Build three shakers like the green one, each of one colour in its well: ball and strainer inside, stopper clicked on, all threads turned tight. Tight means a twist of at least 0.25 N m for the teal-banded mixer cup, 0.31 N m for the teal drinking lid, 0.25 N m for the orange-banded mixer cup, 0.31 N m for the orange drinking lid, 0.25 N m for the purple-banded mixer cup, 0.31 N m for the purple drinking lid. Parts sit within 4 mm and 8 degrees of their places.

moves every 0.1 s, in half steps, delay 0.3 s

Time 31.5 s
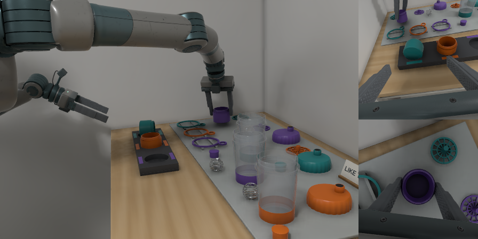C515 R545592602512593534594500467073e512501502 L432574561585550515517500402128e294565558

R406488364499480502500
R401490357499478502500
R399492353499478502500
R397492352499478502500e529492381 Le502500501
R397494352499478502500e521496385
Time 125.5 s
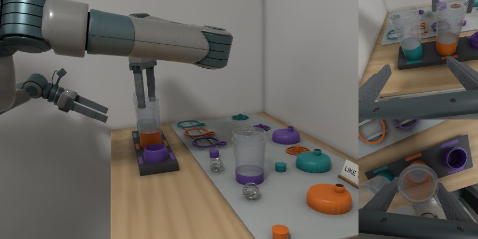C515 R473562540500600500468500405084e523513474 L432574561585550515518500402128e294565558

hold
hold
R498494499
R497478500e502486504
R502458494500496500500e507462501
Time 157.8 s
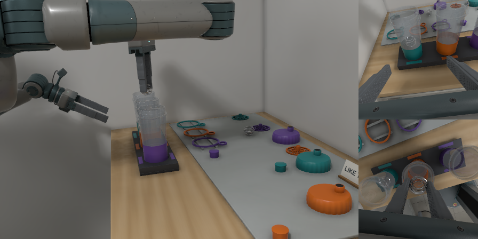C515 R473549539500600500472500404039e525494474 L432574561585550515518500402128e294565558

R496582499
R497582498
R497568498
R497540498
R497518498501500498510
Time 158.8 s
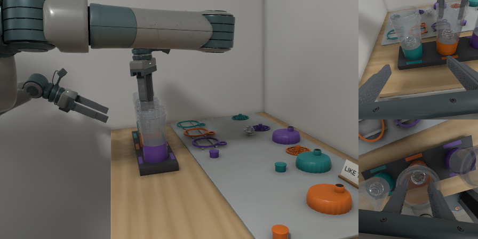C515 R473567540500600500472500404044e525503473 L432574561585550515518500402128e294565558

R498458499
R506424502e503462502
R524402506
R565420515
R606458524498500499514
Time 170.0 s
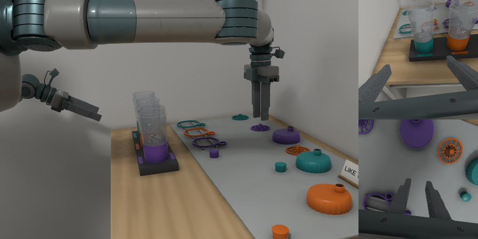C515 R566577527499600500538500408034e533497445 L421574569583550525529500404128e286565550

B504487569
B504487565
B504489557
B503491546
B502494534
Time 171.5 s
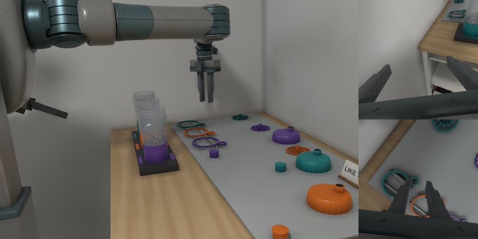C515 R530577602500600500571500430034e530497517 L380574584566550555564500423128e261565512

R564518529510502490500
R592528544517502485500
R618536554520504480500
R633540557523504477500
R634538559523502477500
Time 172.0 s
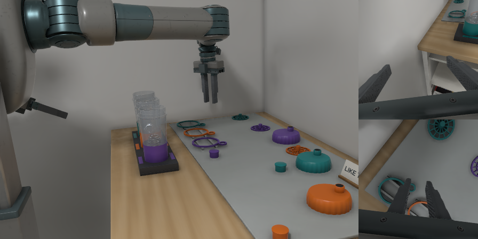C515 R536579605503600503571500429034e530498518 L380574584566550555564500423128e261565512

R627536555521502476500
R600526545518502481500
R571518530514502485500
R541506516
hold
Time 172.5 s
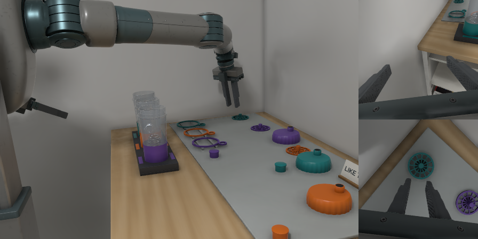C515 R563588617517597517569500428034e526503525 L380574584566550555564500423128e261565512

R506498499502500497500
hold
hold
hold
R496514512
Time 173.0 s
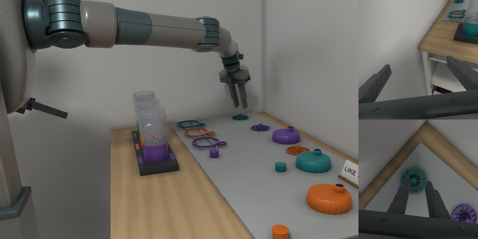C515 R570590620522595521569500427034e524505528 L380574584566550555564500423128e261565512

R494532521
R493550522
R495554514
R498542503
R497524498
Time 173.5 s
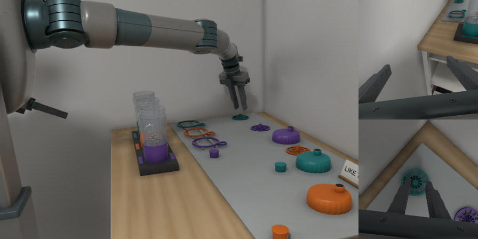C515 R570594623522595521569500427034e520508533 L380574584566550555564500423128e261565512

R498508496
R498500496501500498466
hold
hold
hold
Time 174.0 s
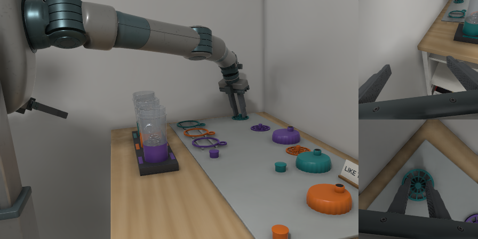C515 R570600624522595521569500427032e518512535 L380574584566550555564500423128e261565512

R497494498
R492480497
R484462495
R457450487500496500500
R426448478
R396450470499492502500
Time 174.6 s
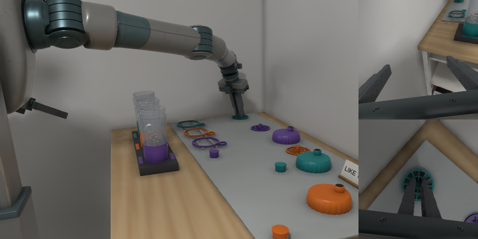C515 R569599624523595522569500427013e518511535 L380574584566550555564500423128e261565512

R369450464499492502500
R348450461500490503500
R338452458500490503500
R334452457499490502500e516476469
R332454456499490502500e508480486
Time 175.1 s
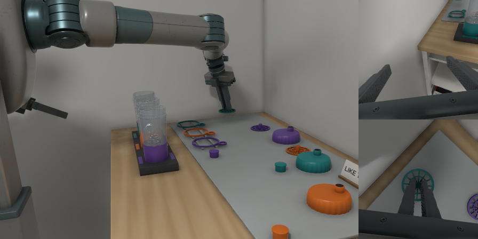C515 R551589619522595522572499430013e527503523 L380574584566550555564500423128e261565512

R334458457499490502500
R336460456499490502500
R351464460499490502500
R383472468499492502500
R420480479499494502500
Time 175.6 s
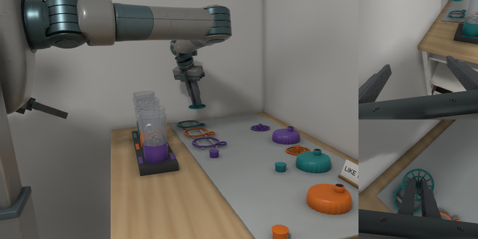C515 R514580610520595525577500436013e530498516 L380574584566550555564500423128e261565512

R456488488
hold
hold
hold
R497498498
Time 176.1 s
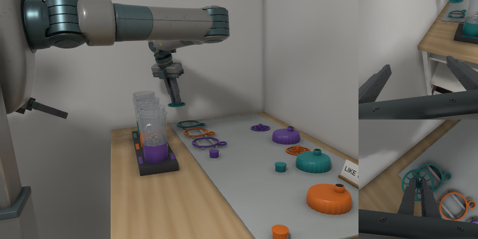C515 R498576607519595525579500439013e530498518 L380574584566550555564500423128e261565512

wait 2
B500501498
B500502489
B499504476
B498507462
B498510450
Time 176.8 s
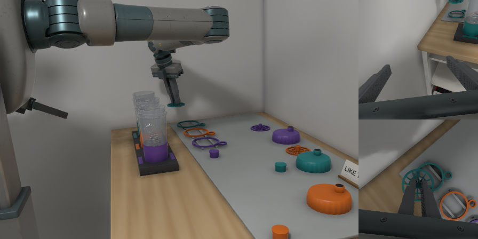C515 R499576605519595524579500438013e530499516 L381574584567550554563500422128e262565514

B498512440
B498513433
B498513430
B498514429
B498513431
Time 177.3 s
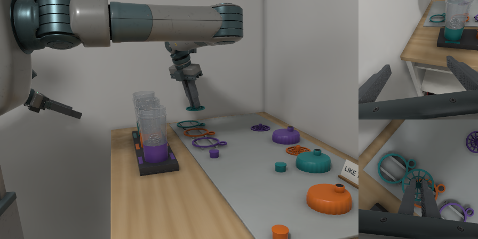C515 R520576580523595521567500426013e535498491 L400574579575550542549500413128e269565528

B498512435
B498511444
B498509454
B499506467
B500503481
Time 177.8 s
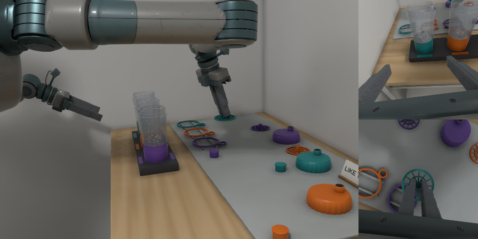C515 R542576536527595514545500411013e533498446 L426574566584550521525500403128e287565551

hold
hold
hold
hold
R486484505500498500500
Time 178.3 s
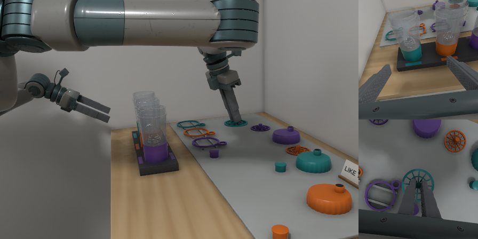C515 R547576521528595512538500407013e529498428 L434574561585550514516500401128e296565559

R472472514500496500500
R443458534500492500500
R415446553500488500500
R390440569500484500500
R377438577500484500500
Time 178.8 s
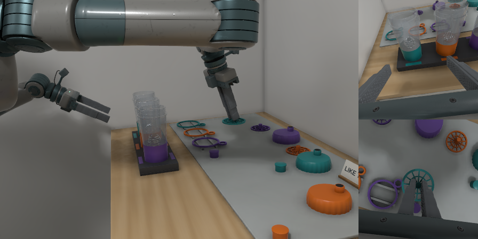C515 R544574522528595512539500408013e530498429 L434574561585550514516500401128e295565559

R370438579500482500500
R367442579500482500500e493502613
R367444579500482500500e486496626
R366446581500482500500
R365450582500482500500
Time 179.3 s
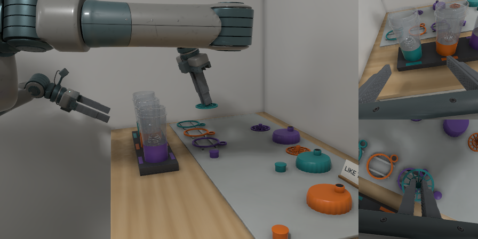C515 R522562538527595516549500413013e530500444 L434574561585550514516500401128e295565559

R365452582500482500500
R365458582500482500500
R363462581500482500500
R366472581500484500500e438490635
R374482577500484500500
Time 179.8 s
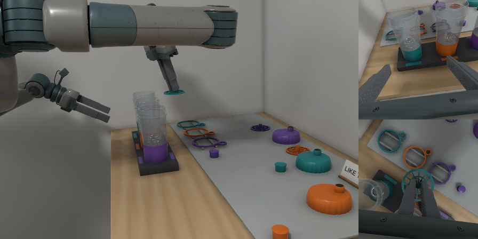C515 R495552555525595519560500420013e526499471 L434574561585550514516500401128e296565559

R402500558500488500500
R433514537500490500500
R465514519
hold
hold
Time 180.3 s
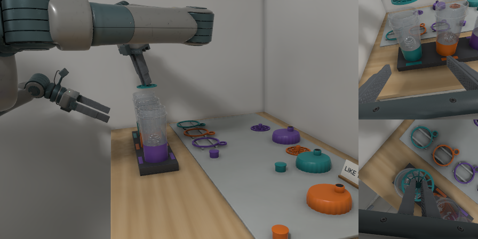C515 R470548571523595520568499427013e515498497 L434574561585550514516500401128e296565559

R497498498502500501500
hold
R498498499
R498506499
R500520500
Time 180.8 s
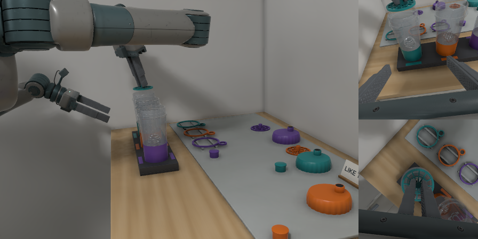C515 R467550573522595522570500428013e513499500 L434574561585550514516500401128e296565559

R500534500
R500540500
R498534499
hold
hold
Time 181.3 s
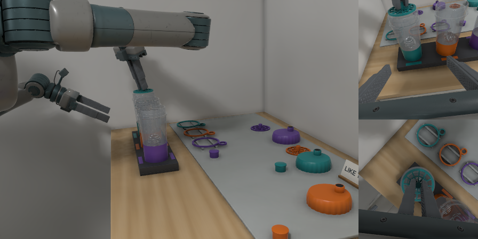C515 R467554573522595522569500428013e513501500 L434574561585550514516500401128e296565559

hold
R500500497500500500513
hold
hold
R498498499
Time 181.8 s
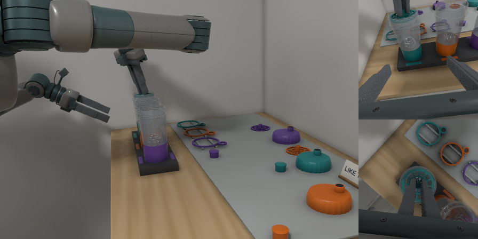C515 R467557573522595522569500428014e513504500 L434574561585550514516500401128e296565559

R498494499
R497476498
R504458495
R539446479499500502500
R580450459495500504500
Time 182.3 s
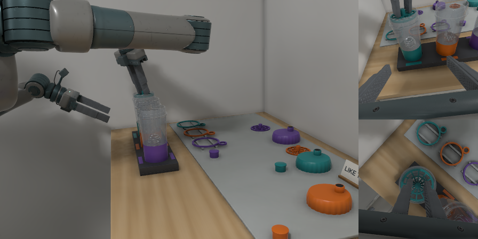C515 R468557573522595522569500428026e513504500 L434574561585550514516500401128e296565559

R618472440494500505500
R641498430495500506509e563490374
R650522424495500506500e558498363
R653534424495500506500e550502361
R651542423494500505500e539506368
